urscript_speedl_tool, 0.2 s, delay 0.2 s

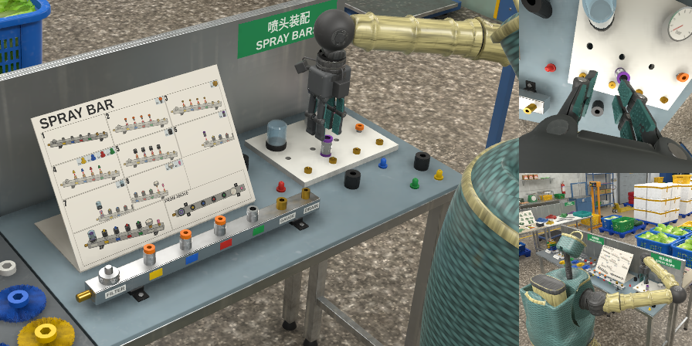R 187 942 1686, -1 100 0, 78 0 62, 38. Base. Camera 1050, 2 54 84, 100 -4 0

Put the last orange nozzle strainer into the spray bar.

speedl(in_tool([0.068, 0.221, 0.013, 0.00, 0.00, 0.00]), a=5)
rq_move(169)
set_base([0.000, 0.000, 0.00])
